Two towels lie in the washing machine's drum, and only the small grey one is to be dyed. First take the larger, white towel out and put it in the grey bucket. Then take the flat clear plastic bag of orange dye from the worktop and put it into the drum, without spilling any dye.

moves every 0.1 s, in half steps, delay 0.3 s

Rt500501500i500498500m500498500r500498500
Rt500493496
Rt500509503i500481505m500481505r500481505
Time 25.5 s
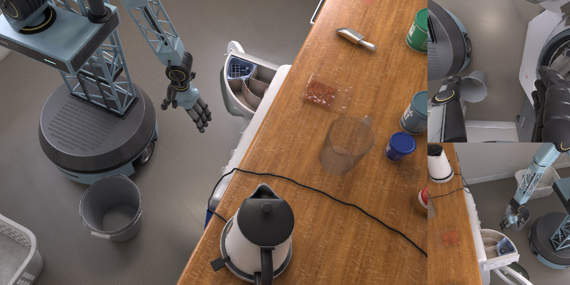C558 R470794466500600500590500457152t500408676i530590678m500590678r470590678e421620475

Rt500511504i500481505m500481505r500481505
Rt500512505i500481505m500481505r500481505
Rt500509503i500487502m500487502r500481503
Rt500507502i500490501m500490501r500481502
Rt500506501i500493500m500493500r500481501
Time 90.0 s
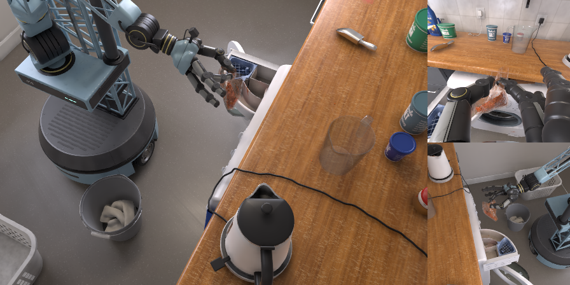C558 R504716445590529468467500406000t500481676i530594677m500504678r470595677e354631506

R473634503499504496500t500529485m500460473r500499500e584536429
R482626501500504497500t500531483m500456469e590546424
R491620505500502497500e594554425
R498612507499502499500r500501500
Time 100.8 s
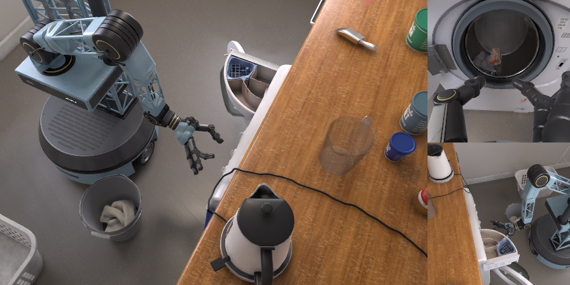C558 R499828448585534459457500410056t500460676i530624657m500539678r470625656e427690464

hold
hold
hold
hold
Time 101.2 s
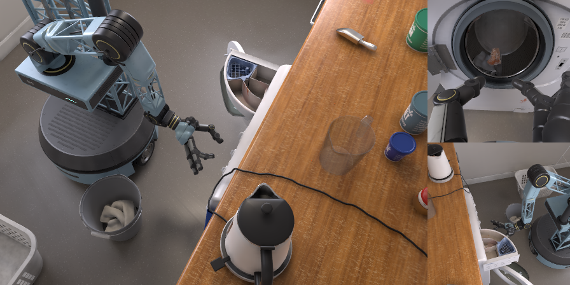C558 R499828448585534459457500410056t500460676i530624657m500539678r470625656e427690464

hold
hold
hold
hold
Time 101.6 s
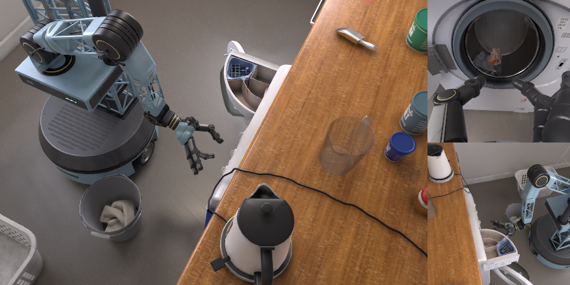C558 R499828448585534459457500410056t500460676i530624657m500539678r470625656e427690464

hold
hold
hold
hold
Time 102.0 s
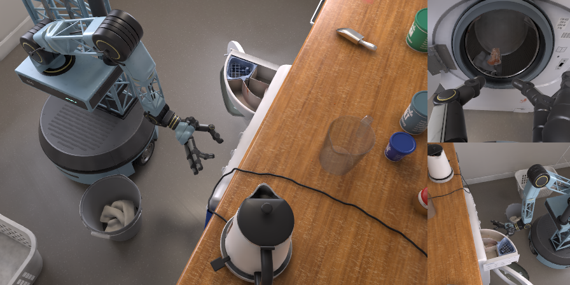C558 R499828448585534459457500410056t500460676i530624657m500539678r470625656e427690464

hold
hold
hold
hold
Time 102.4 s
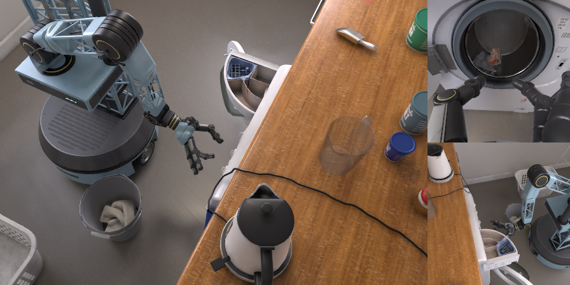C558 R499828448585534459457500410056t500460676i530624657m500539678r470625656e427690464

done
